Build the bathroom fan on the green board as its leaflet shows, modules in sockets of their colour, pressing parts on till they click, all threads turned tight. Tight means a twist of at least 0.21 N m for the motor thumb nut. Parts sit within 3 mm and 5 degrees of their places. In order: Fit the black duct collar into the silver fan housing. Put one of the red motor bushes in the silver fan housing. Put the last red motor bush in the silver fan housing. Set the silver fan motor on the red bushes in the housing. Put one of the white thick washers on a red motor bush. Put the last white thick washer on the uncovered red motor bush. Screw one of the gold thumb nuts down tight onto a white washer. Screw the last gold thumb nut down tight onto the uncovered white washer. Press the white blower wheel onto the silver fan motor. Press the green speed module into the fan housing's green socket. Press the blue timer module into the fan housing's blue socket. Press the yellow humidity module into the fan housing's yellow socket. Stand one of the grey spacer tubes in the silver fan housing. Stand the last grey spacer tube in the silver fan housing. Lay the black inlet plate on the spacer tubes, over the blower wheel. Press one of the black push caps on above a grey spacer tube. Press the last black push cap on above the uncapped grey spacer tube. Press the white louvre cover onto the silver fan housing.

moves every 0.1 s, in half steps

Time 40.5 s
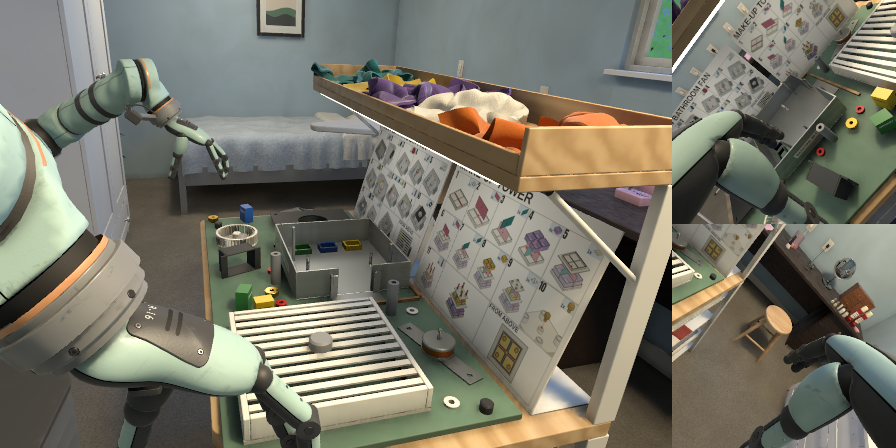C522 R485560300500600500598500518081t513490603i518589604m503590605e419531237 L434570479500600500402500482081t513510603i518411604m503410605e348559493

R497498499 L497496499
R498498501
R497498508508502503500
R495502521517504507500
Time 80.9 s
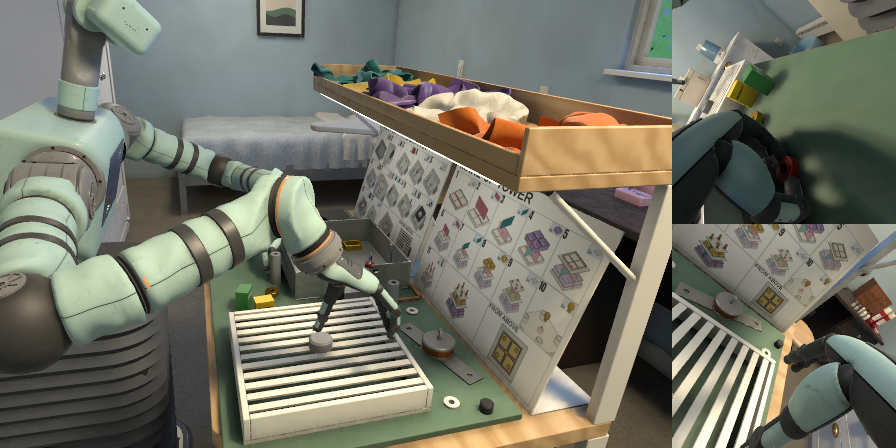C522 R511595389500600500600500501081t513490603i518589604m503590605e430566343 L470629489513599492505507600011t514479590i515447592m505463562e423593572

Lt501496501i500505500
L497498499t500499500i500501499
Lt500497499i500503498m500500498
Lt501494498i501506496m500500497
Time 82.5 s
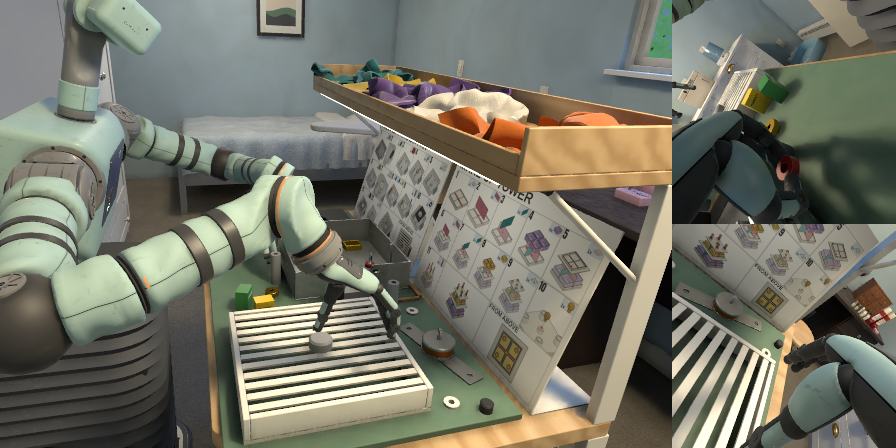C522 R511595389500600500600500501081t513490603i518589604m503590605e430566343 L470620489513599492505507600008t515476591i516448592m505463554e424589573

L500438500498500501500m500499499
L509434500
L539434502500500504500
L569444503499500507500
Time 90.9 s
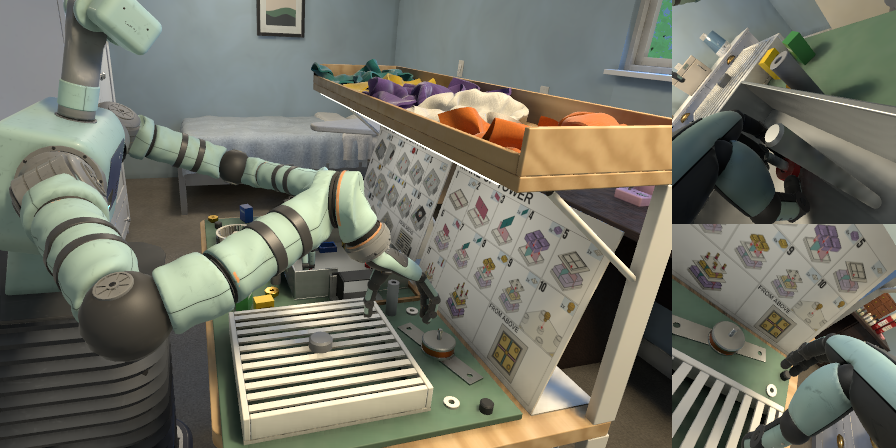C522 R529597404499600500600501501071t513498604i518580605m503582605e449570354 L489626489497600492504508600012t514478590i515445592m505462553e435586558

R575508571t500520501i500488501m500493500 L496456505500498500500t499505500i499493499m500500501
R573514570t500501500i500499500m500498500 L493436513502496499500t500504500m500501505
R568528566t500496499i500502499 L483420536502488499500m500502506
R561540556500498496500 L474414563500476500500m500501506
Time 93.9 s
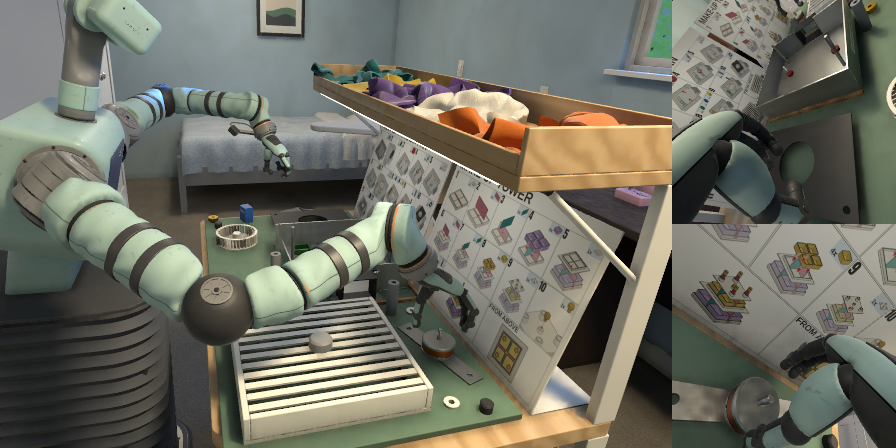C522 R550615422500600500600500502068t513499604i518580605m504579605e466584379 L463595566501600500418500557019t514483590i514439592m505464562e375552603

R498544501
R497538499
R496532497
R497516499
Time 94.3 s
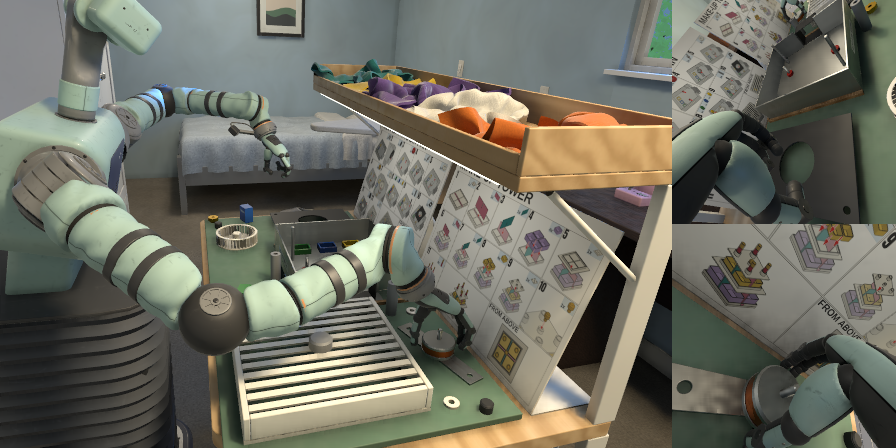C522 R550623422500600500600500502068t513499604i518580605m504579605e465588380 L464595566501600500418500557019t514483590i514439592m505464562e375552603

hold
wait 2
Rt500507500i500494500m500494500
Rt500512500i500489500m500489500
Rt500513500i500488500m500488500
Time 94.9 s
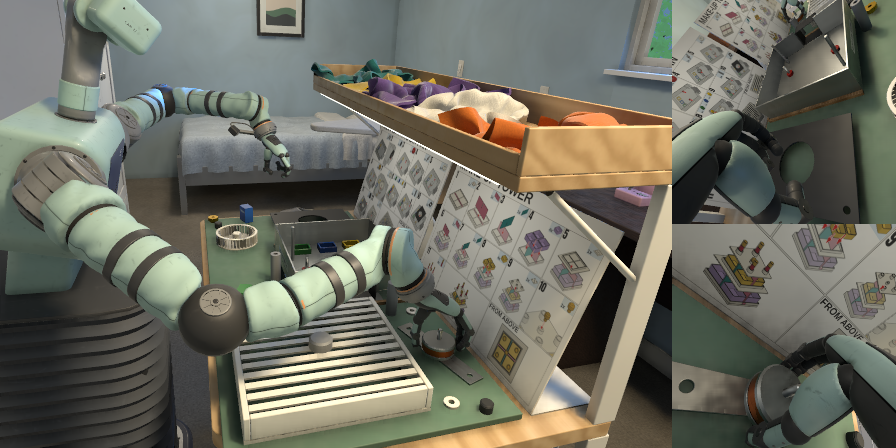C522 R550623422500600500600500502057t513505604i518574605m504574605e464588380 L464595566501600500417500557019t514483590i514439592m505464562e375552603

Rt500503500i500498500m500499500
Rt501512499i500494500m500497499
Rt502526496i499485499m500493499
Rt502534492i499479497m500489498
Rt502532492
Rt503534490i499476495m500485497
hold
R499498498
hold
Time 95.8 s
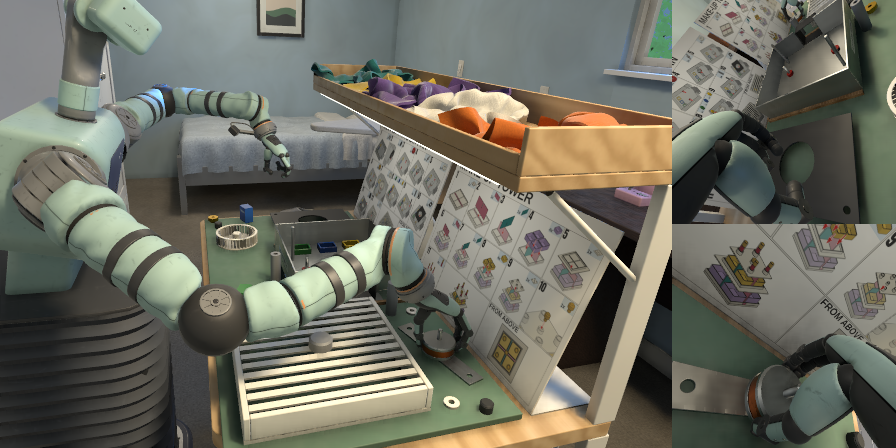C522 R550624422500600500600500502048t513510604i517570605m503571605e464588380 L463595566501600500417500557019t514483590i514439592m505464562e375552603

hold
R497468499
R496436502
R489404514500494500500
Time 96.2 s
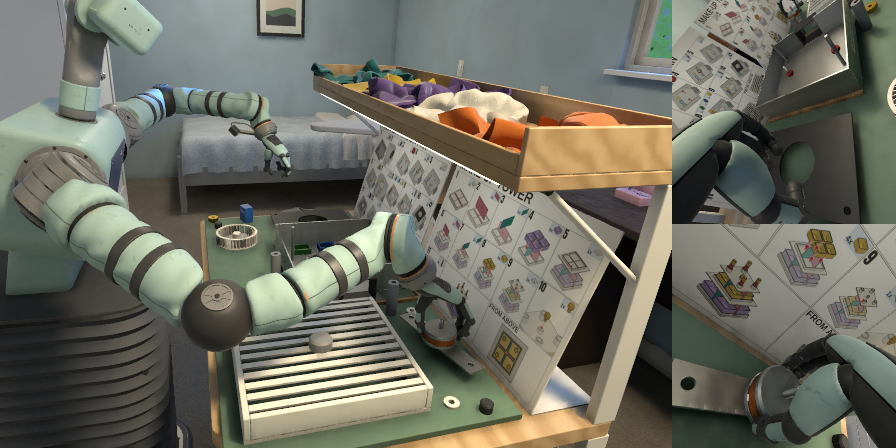C522 R550618423500600500600500502048t513510604i517570605m502571605e465586379 L464595566500600500418500557019t514483590i514439592m505464562e375552603

R480386526500486500500
R469386545500476500500t501533491i500478496m501487497
R459400564500466500500
R449422580500458500500
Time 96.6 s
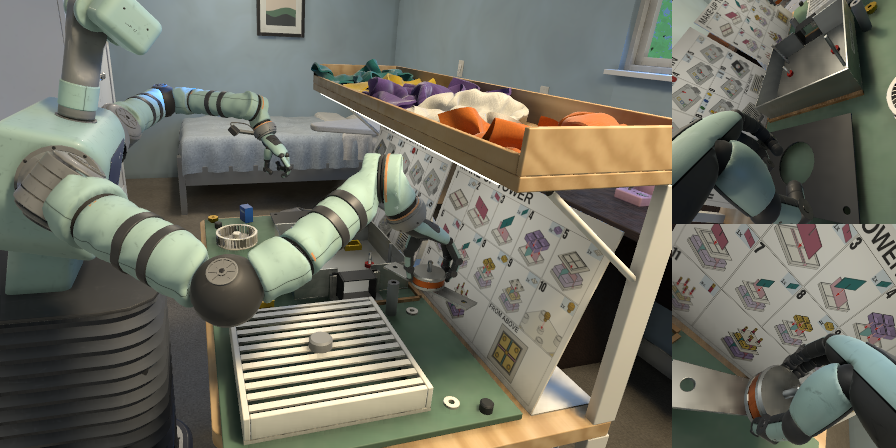C522 R543594434501600500597499523048t513510604i518570605m503571605e469577380 L464595566500600500418500557019t514483590i514439592m505464562e375551603

R441442591501454502500
R438460598501450502500
R435472601500446500500
R435484604500446500500 L497496499
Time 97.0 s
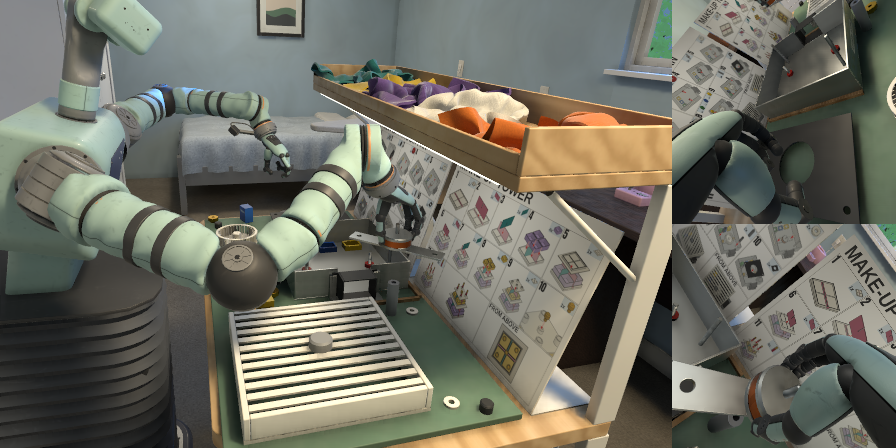C522 R530587456500600500582500557048t512510604i518570605m503571605e472575386 L464595566500600500418500557019t514483590i514439592m505464562e375552603

R435494604501446502500
R434504602501446502500
R434512602503448501500e510526567
R436526599503448501500e503536571
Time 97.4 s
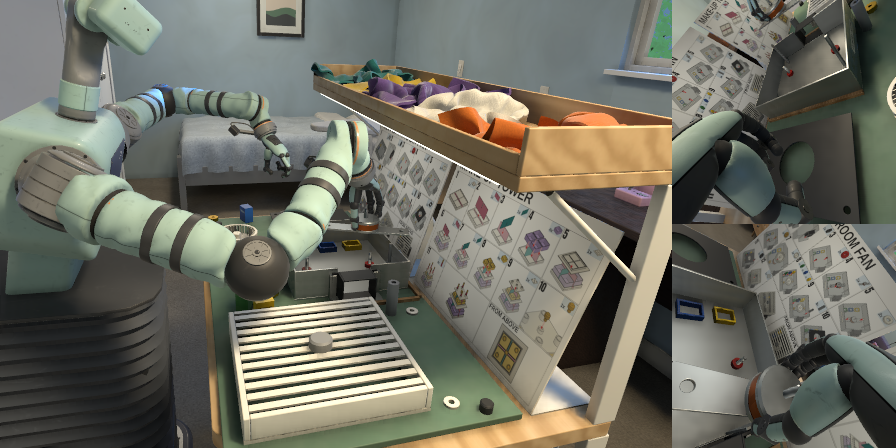C522 R516590479500600500553500585048t512510604i518570605m503571605e475578398 L464595566500600500418500557019t514483590i514439592m505464562e375552603

R440540592502452499500
R449562576502460499500
R462578556501470502500
R478576532500482500500
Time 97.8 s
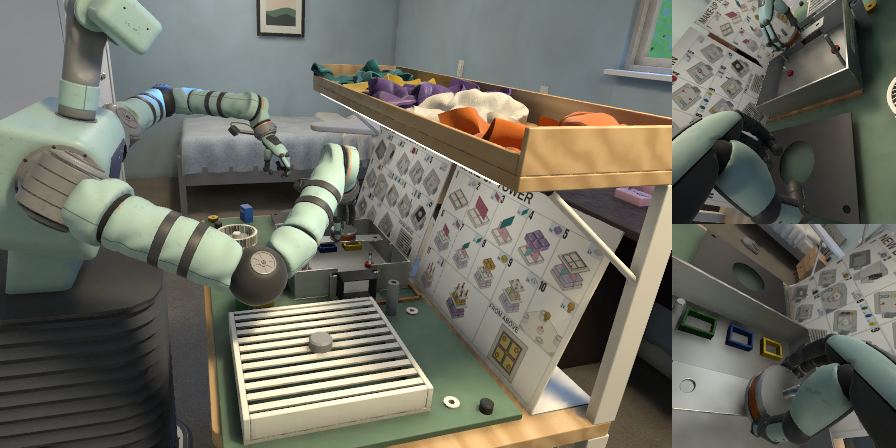C522 R507605494499600500528501596048t512510604i518570605m503571605e473588410 L464595567500600500417500557019t514483590i514439592m505464562e375551603

R490560512502492499500
R494530501
R496506497
hold
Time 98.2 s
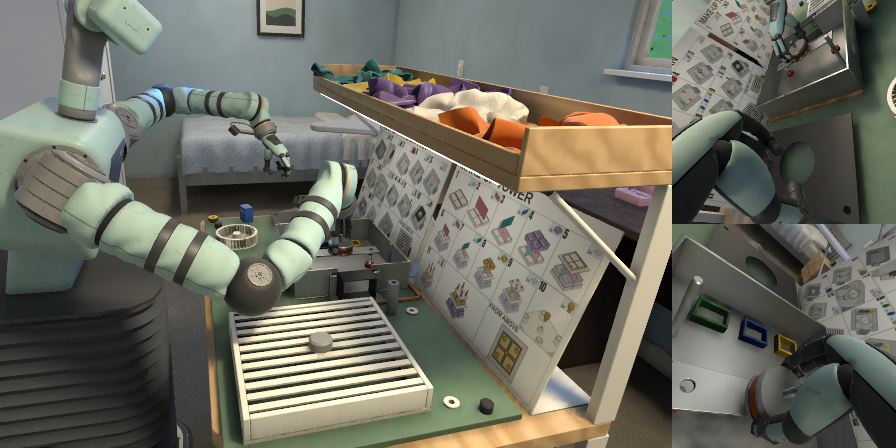C522 R507612495500600500527500596048t512510604i518570605m503571605e471593411 L464595566501600500418500557019t514483590i514439592m505464562e375551603

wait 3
R498494496
hold
R498494496
hold
R498494496
hold
hold
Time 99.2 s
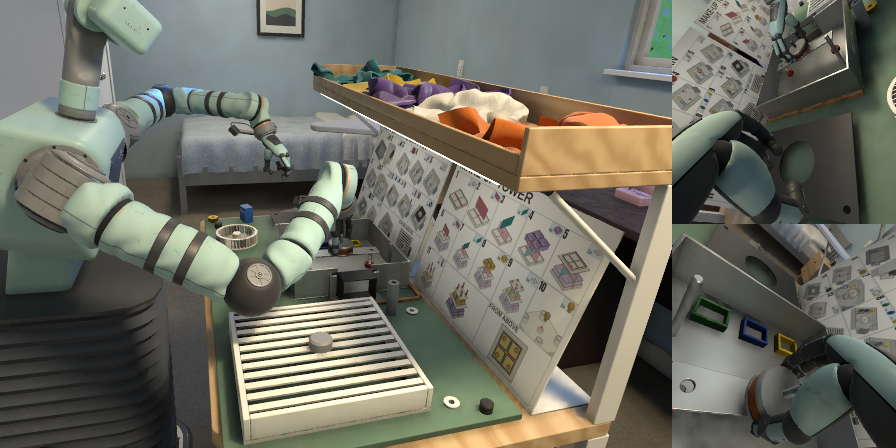C522 R507612495500600500527500596048t512510604i518570605m503571605e471593411 L464595567501600500418500557019t514483590i514439592m505464562e375551603

R496496497499500498500
R494498497
R494502497
R496504497
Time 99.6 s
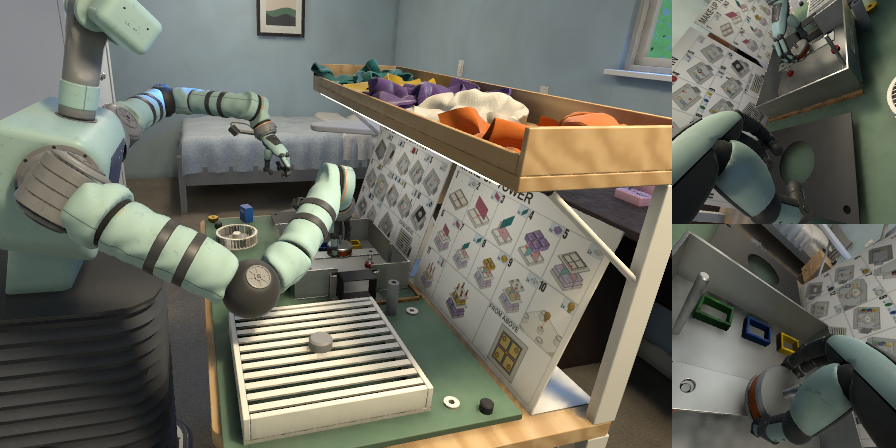C522 R506614495500600500527500596048t512510604i518570605m503571605e470594410 L464595567501600500418500557019t514483590i514439592m505464562e375551603

R499504498
R499504498
R499504498
R498504496
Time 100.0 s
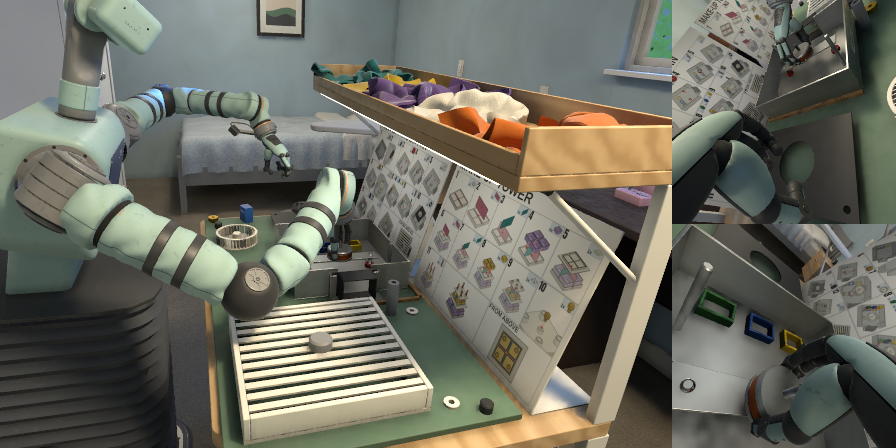C522 R506616495500600500527500596048t512510604i518570605m503571605e470595410 L464595567501600500418500557019t514483590i514439592m505464562e375551603

R498504496502500499500
R499504498
R497504499
R496504497
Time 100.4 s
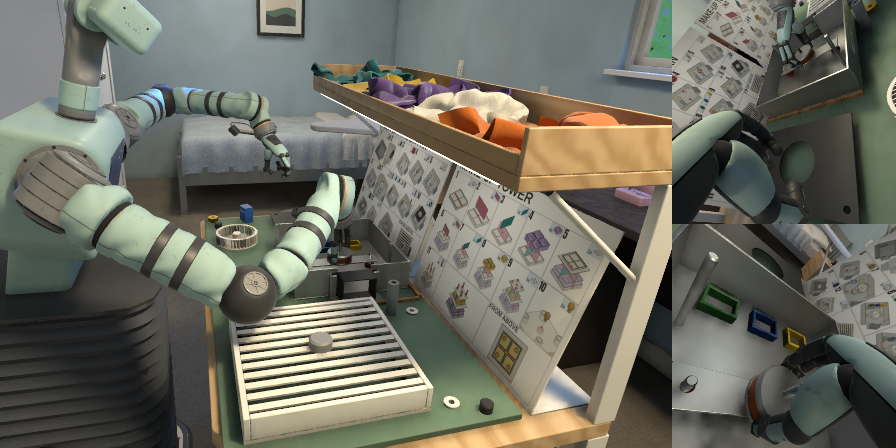C522 R506618495501600500527499596048t512510604i518570605m503571605e469596410 L464595567501600500418500557019t514483590i514439592m505464562e375551603

R498504496
R499504498
R499504498
R496502497t502532492m502487498
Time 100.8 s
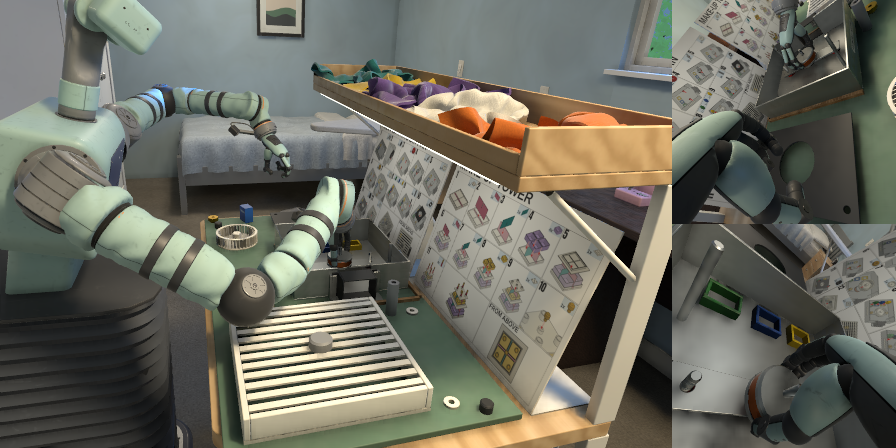C522 R506620495501600500527499596048t512510604i518570605m503571605e468597410 L464595567501600500418500557019t514483590i514439592m505464562e375551603

hold
R499496498
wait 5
R498498496t502520497i499487499m500492499
Rt500503500i500498500m500499500
Rt500499500i500501500m500501500
Rt500499500i500501500m500501500
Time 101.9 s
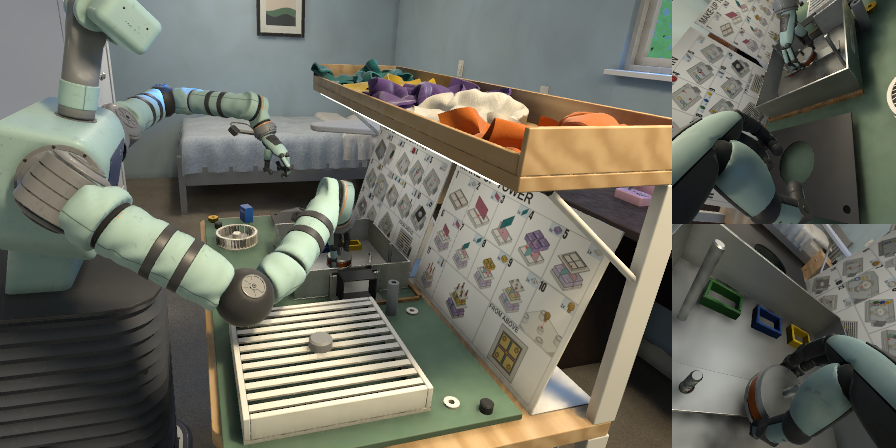C522 R506620495501600501527499596052t513508604i519571605m504573605e468597410 L463595567501600500417500556019t514483590i514439592m505464562e375552603

Rt500499500i500502500m500502500
Rt500498500i500502500m500502500
Rt500491500i500507500m500507500
Rt500494500i499506500m500505500
Rt500497500i499502500m500502500
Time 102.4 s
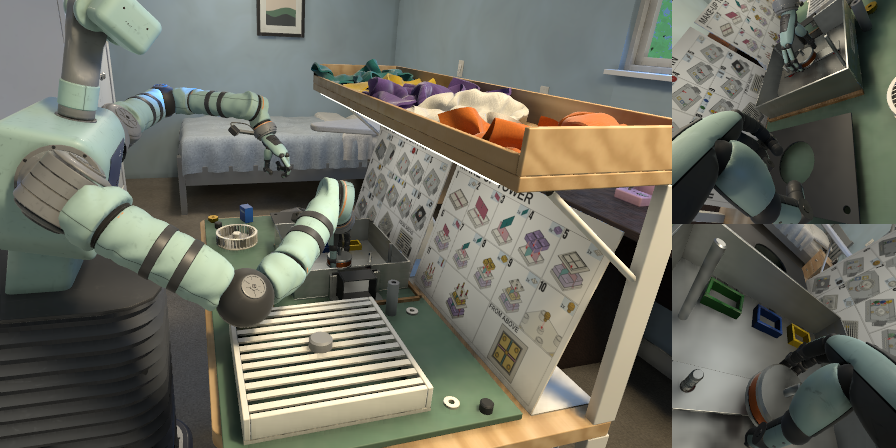C522 R506620495501600500527499596064t513501605i518578606m504578606e468598410 L464595566501600500418500557019t514483590i514439592m505464562e375552603

Rt500501500i499498500m499498500
Rm499497500
hold
R497496499t500501500
hold
R499494498
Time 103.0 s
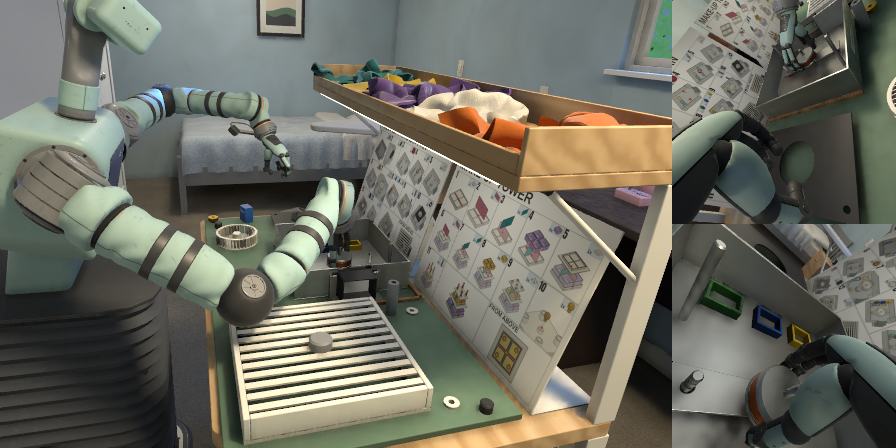C522 R506620495501600500527499596061t512502605i517576606m503576606e468597410 L463595567501600500417500557019t514483590i514439592m505464562e375552603

hold
R498490496
R498478496
R499464498
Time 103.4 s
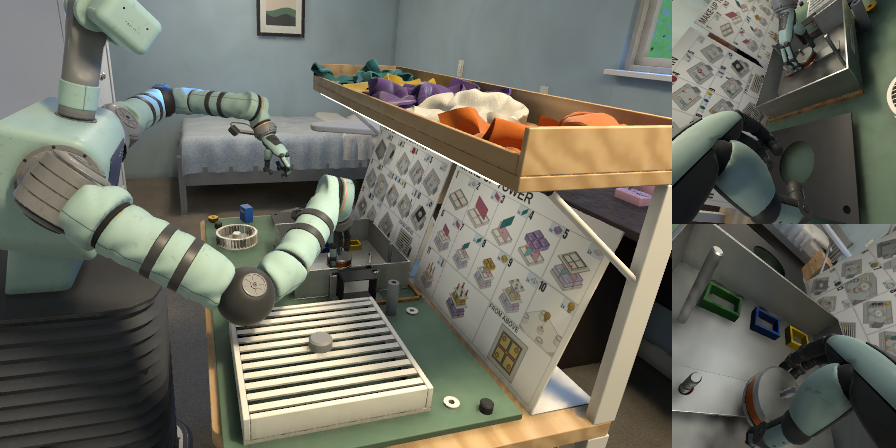C522 R506618495501600500527499596061t513503605i517576606m503576606e469596410 L464595566501600500418500557019t514483590i514439592m505464562e375552603

R499450498
R498444496e514476509
R499446494500502500500
R505452484501510502500
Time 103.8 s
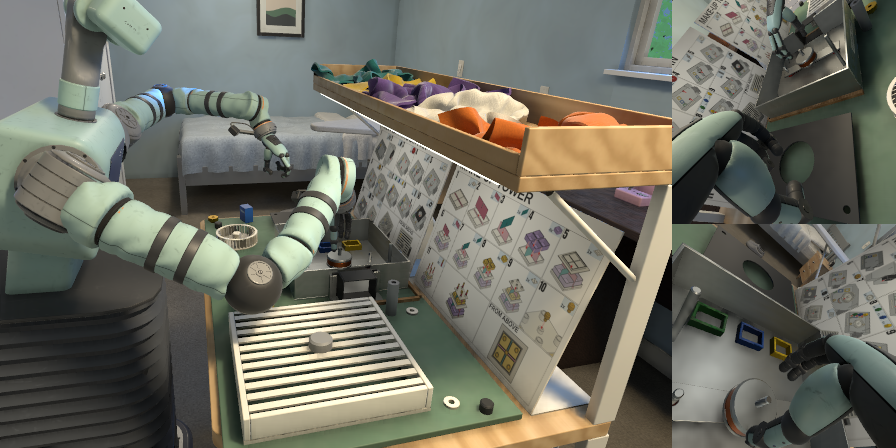C522 R506608494501600500527499596061t513503605i517576606m503576606e472591410 L463595567501600500418500557019t514483590i514439592m505464562e375552603

R515454463502526504500
R521464449501534506500
R518476452503530505500
R512486467502522504500
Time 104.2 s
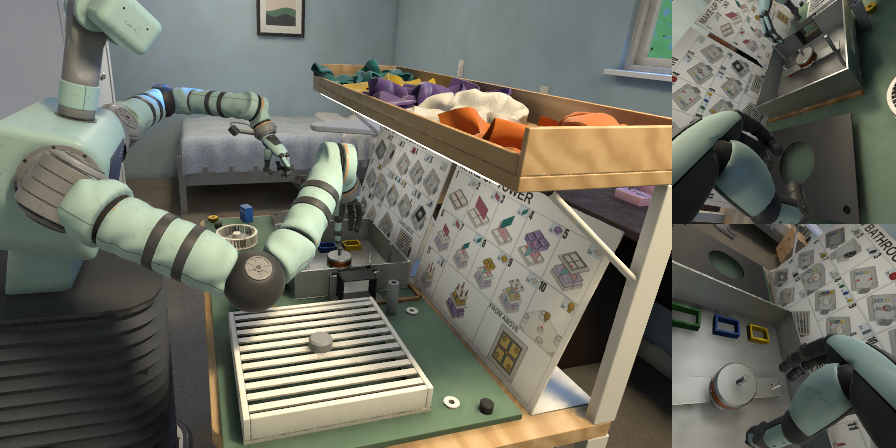C522 R510600486498600502547499588061t513503605i517576606m503576606e473587403 L463595566501600500418500557019t514483590i514439592m505464562e375552603

R505494484
hold
R499498498500502500500
hold
